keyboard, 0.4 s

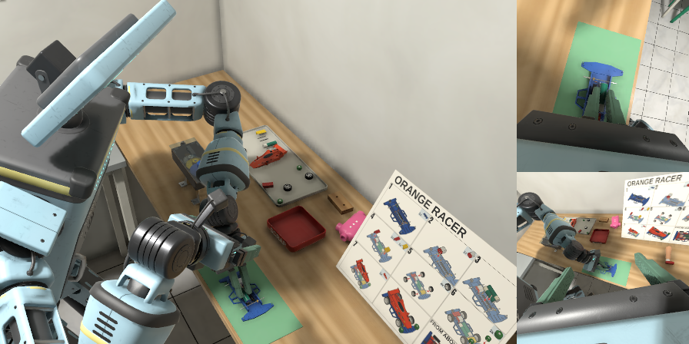R -71 666 656, 37 61 70, 84 10 -53, 110. L -56 1007 809, 25 87 -43, -86 0 -51, 13. Base. Camera 1039, -1 62 78, 100 2 0

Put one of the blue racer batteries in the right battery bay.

L> d2 f2 s4 x4
